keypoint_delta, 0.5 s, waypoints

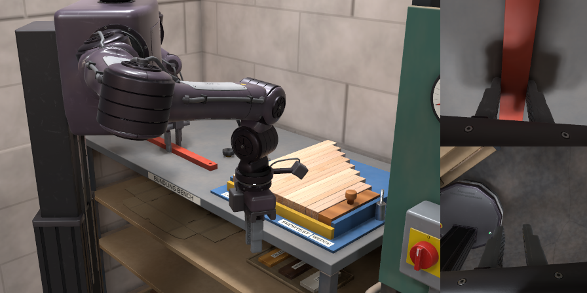R 58 551 926, 0 100 0, 26 0 -97, 22. L -166 671 1758, 0 100 0, 78 0 63, 29. Base. Camera 685, 0 36 93, 100 1 0

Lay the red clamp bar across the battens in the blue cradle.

R500500500500500500500500500 L500430500477500481523500519 B500500500
